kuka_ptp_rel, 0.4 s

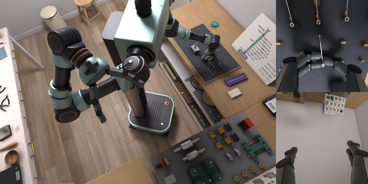R joints 103 138 133 -56 105 129, 103 -431 1647, 79 -46 -39, 52 85 5, 126, tips 0 -75 146, 12 74 147, -12 74 147. L joints 3 10 73 7 -77 30, 419 329 838, 0 6 -100, -85 -53 -3, 0, tips 0 9 129, 12 -8 130, -12 -7 130. Torso joints 937. Base. Camera 262 -595 2130, -22 37 -90, 96 26 -12

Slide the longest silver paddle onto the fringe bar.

L: GRIP(0.5)
L: SET_thumb({thumb_x 0.0, thumb_y -1.1, thumb_z -0.4})
L: SET_index({index_x 0.0, index_y 0.9, index_z -0.6})
